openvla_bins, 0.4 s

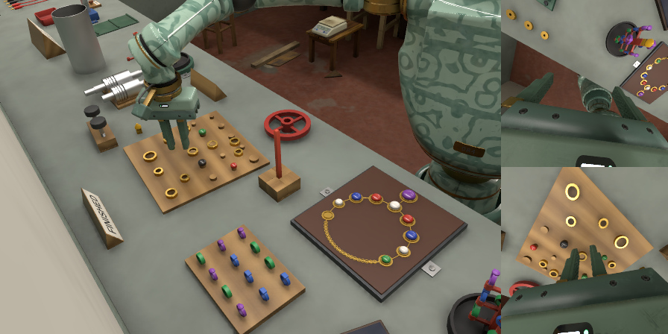R -152 -52 868, 8 75 66, -99 -1 14, 21. L 466 52 432, 8 74 66, -82 -33 47, 110. Base. Camera 1450, -8 -75 -66

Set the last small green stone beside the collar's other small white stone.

107 114 167 128 128 128 48 128 128 128 128 128 128 255 128 128 128
